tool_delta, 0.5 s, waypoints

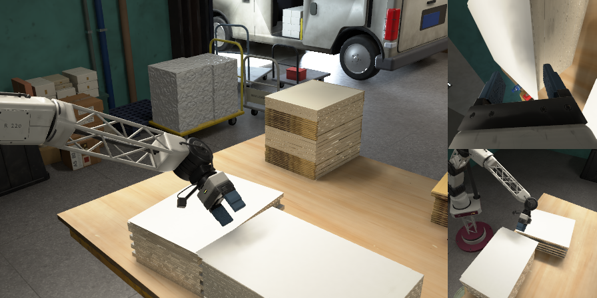R -3 683 1105, 57 59 -57, -42 81 42, 71. Camera 1765, -1 41 91, 100 3 0

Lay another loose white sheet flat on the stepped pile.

R500512532512500500500
